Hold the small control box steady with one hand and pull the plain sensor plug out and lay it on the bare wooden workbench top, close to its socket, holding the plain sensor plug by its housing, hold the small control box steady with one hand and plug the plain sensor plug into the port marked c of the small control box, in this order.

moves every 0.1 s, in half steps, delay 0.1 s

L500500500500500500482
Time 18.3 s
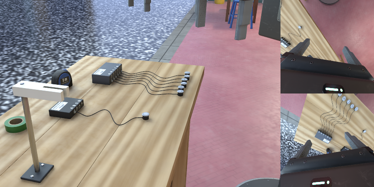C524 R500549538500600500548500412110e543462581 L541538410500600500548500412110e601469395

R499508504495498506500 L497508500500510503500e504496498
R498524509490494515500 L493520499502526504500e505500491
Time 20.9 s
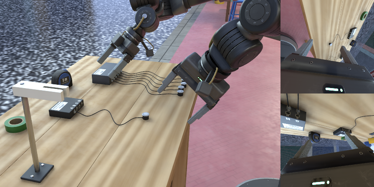C524 R470593502433572479539510408110e522555576 L522586420451580535432440542092e604499369

R456518413496544489500e466438348 L502526504461554556500e521560463
R456516413493548489500e486458342 L504526498458550556500e524556465
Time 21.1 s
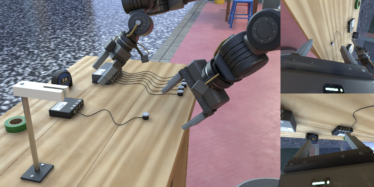C524 R464595491434574491522508403110e516546561 L521589422442573537461436566092e606505365

R458518413492550491500e505474339 L506528492454544555500e528566466
R464518418492550491500 L510528488449538551500e526564472
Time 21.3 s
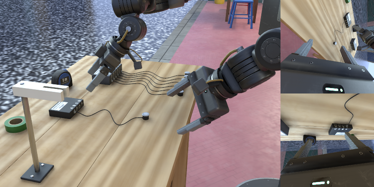C524 R459597482436577501505505400110e514542545 L522592421435566537487441580092e608511362

R469518425492546491500 L514528483446534549500e533568470
R476514441491536492500 L518528476441530545500
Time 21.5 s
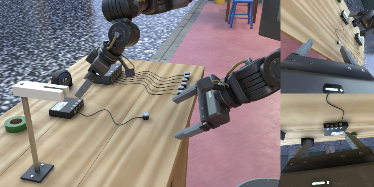C524 R455598474439579510488503401110e515539529 L523595420428560535507457590092e611518358

R485512459494524495500 L520526473444524542500
R492508478497512497500 L518520479453518534500e541562477
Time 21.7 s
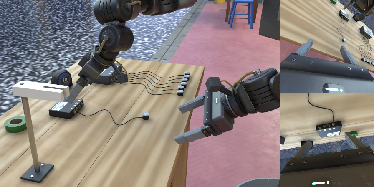C524 R453599470441580514478501402110e519537515 L524597418423556532518472594092e614524356

L513514485468512523500e533554483
L505506491483506511500e518526491
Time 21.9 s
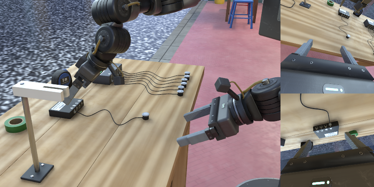C524 R452599467443580517472501404110e521536509 L527600415418550527528495596092e617529354

L501500498
R502504501498500499500
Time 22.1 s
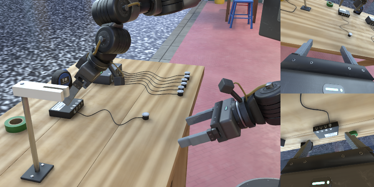C524 R452599467443580516473500404110e521536509 L527600414417549526530500595092e619533353

hold
hold
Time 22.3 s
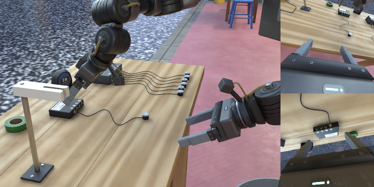C524 R452600467443581516473500404110e521536509 L527600414417549526530500595092e620533353

hold
R490514502
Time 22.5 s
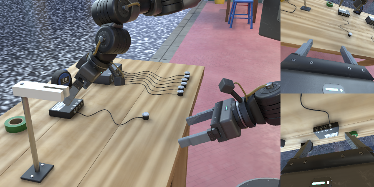C524 R452600467443581516473500404110e521536509 L527600414417549526530500595092e620533353

R479530506
R471542510
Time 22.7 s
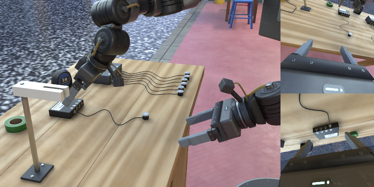C524 R451602467444581516473500404110e521537509 L527600414417549526530500595092e620533353

R468544510
R472540508
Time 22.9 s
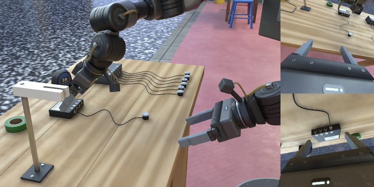C524 R448605468444581516473500404110e522538507 L527600414417549526530500595092e620533353

R479530506
R487516503
